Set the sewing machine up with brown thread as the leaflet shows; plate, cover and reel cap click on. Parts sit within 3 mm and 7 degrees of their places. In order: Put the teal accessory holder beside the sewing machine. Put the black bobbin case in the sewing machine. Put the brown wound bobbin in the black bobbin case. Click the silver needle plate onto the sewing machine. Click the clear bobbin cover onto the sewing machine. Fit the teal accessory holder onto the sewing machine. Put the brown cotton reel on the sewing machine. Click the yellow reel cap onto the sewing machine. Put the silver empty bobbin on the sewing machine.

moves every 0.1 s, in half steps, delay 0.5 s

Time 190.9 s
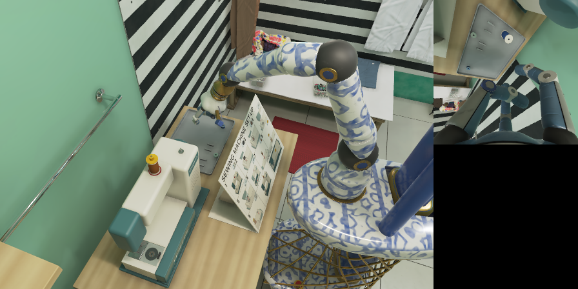C550 R488717457467593516411463528038t500528603i523513646m477513647e561618406

R522598496487506473500
R517570494490504480500
R511542496493502488500t500500499
R506520498
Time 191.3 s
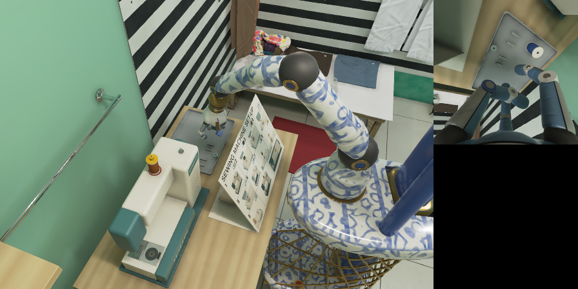C550 R494743460489599506407487535038t500528602i523513646m477513647e544633413

hold
Rt500500501
Rt500500501
hold
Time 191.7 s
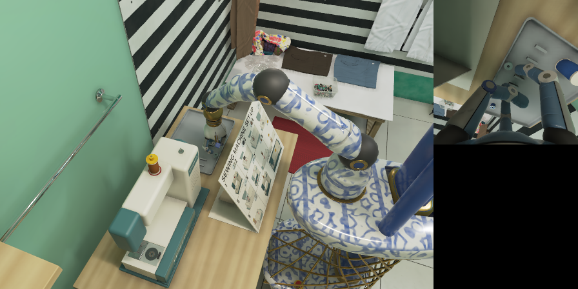C550 R498762460507600497408507538038t500528603i523513646m477513647e535646417

R500500500
R501502497t500500499
R501504497500498500500
R501506497
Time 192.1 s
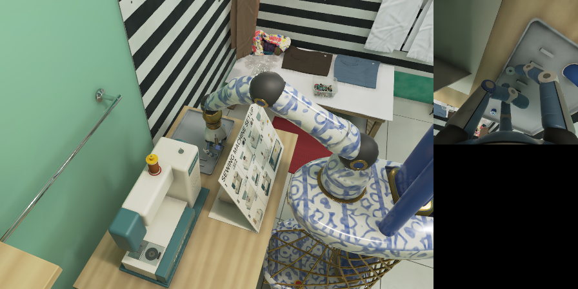C550 R499763459508600496408509538038t500529602i523513646m477513647e534646418

R501508497t500500501
R501510497t500500501
R500510500
R500510500
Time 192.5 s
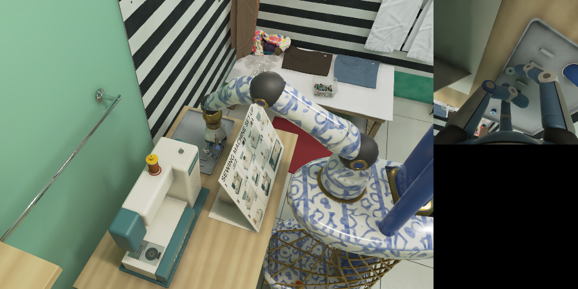C550 R499764459508600497408509538038t500529602i523513646m477513647e534647418

R500510500t500500499
R500510500
R500510500
R500510500
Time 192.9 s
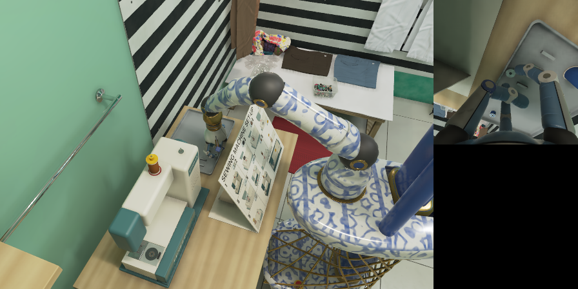C550 R499766459508600497408509538038t500529603i523513646m477513647e534648418

R500510500t500500501
R500510500
R500512500
R500510500t500500499
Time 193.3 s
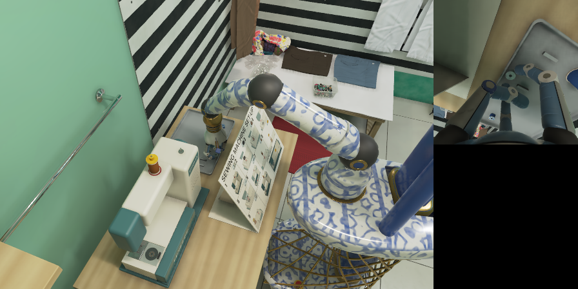C550 R499768459508600497408509538038t500529602i523513646m477513647e533649418

R500500500
hold
Rt500500501
hold
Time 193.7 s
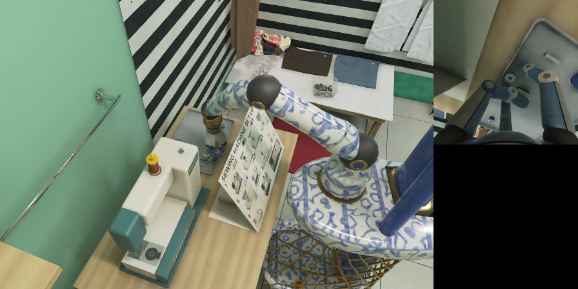C550 R499770459508600497408509538038t500529603i523513646m477513647e532651419

hold
hold
Rt500500499
hold
